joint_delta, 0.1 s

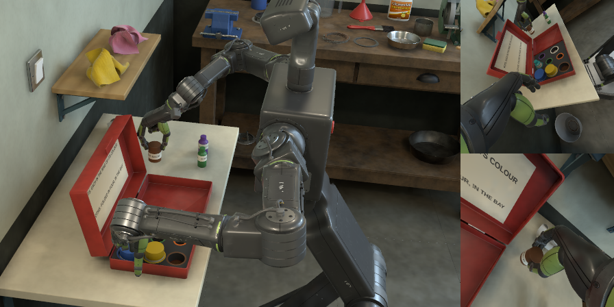R joints 73 53 -84 128 -139 80 -103, 444 -170 940, 1 -1 -100, 100 1 1, 33, tips 15 22 124, 24 69 126, 7 70 125, -10 42 56, -22 42 51. L joints 55 102 -61 111 129 -65 -69, 321 400 1003, 1 0 -100, -35 94 0, 63, tips 15 -8 125, 24 -85 126, 7 -86 126, -10 -40 66, -22 -39 60. Torso joints 440. Base. Camera -25 1432 1965, 12 -84 -53, -98 -17 5

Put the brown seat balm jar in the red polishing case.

R506521500564515487465485t501517496i499490498m500491497r500500500l500500500 L500499500499500500500501t500500500m500500500r500500500l500500500 B500500500
